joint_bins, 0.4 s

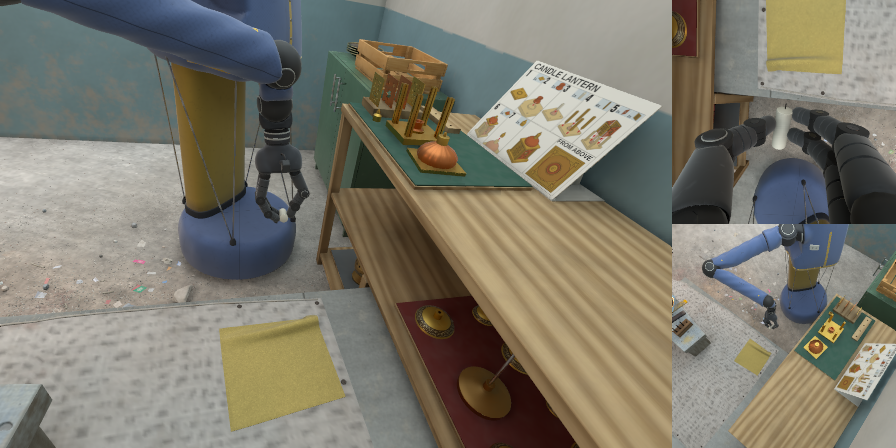R joints 72 77 -96 133 -71 -32 -82, 510 -444 676, 22 -9 -97, -72 -69 -10, 16, tips 0 -22 176, 15 19 178, -15 15 178. Torso joints 587. Camera 893 -1065 1191, -28 76 -59, 88 45 16

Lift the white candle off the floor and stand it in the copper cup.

145 115 143 124 102 137 141 2 128 128 128 128 128 128 128 128 128 128
